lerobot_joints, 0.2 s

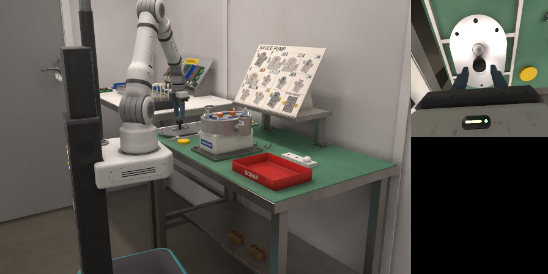R joints -49 20 120 0 40 41, 347 330 90, 0 0 -100, 14 -99 0, 49. Torso joints 420. Base. Camera -307 -1525 529, 38 89 -27, 92 -40 -2
{"j1.pos": -49.0, "j2.pos": 19.9, "j3.pos": 120.2, "j4.pos": -0.1, "j5.pos": 40.1, "j6.pos": 40.8, "grip.pos": 44, "t1.pos": 419.5, "forward.pos": 0.0, "left.pos": 0.0, "turn_left.pos": 0.0}

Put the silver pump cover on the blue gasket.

{"j1.pos": -49.0, "j2.pos": 20.3, "j3.pos": 120.2, "j4.pos": 0.0, "j5.pos": 39.5, "j6.pos": 40.8, "grip.pos": 44, "t1.pos": 419.5, "forward.pos": 0.2, "left.pos": 0.0, "turn_left.pos": 0.0}
